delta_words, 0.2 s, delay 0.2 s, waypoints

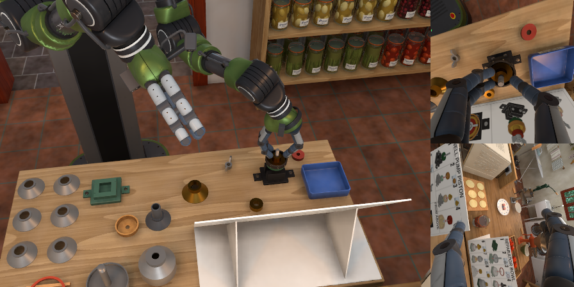R -38 484 459, 55 57 -61, -1 -73 -69, 126, tips 0 -75 146, 12 74 147, -12 74 147. L 158 864 745, 0 100 1, 98 0 -22, 25, tips 0 22 146, 12 -21 147, -12 -19 147. Camera 968, -1 74 67, 100 1 0

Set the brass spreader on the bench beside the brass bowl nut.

R right 0 tipaway 0 L down 11 ccw 1 close 24t500493500i500507500m500508500
